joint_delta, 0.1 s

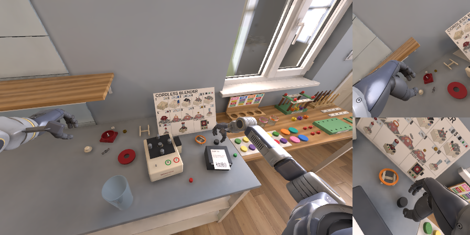R joints 55 59 -73 65 63 -54 -12, 614 -344 53, 0 0 -100, 97 25 0, 47, tips 15 16 124, 24 78 125, 7 78 125, -10 40 67, -22 39 60. L joints 79 77 -58 122 58 -79 37, 477 321 337, 34 2 -94, -94 -8 -34, 26, tips 15 -26 125, 24 -68 126, 6 -67 125, -10 -40 66, -22 -39 60. Torso joints 605. Base. Head -7 39. Camera 118 -11 657, 76 -10 -64, -13 -99 0

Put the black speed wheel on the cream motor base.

R501497499499500502496499t500502500i500499500m500500500r500500500l500500499 Lt500500500i500500500m500500500r500500500l500500500 B500500500 E501500
